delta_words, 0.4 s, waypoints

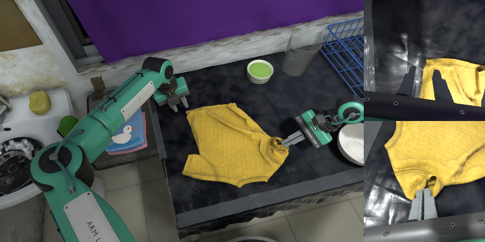R 310 750 368, -66 74 -12, -46 -27 85, 2. L -46 718 510, 26 96 6, 94 -27 22, 31. Base. Camera 1536, -5 85 53, 100 6 0

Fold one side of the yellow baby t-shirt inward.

R left 2 near 1 close 1 L right 0 tipaway 0 B500500500
